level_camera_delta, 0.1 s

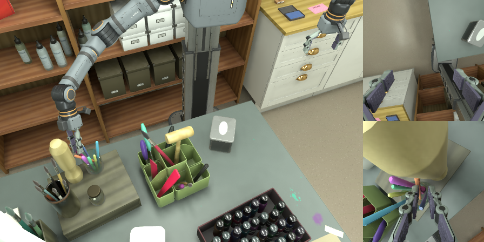R -415 1015 647, 7 88 -47, -85 30 43, 17. L 532 760 931, 0 100 0, -98 0 -18, 106. Camera 1240, 0 79 61, 100 0 0

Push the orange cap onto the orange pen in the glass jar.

R501504499500500500500 L500500500500500500500
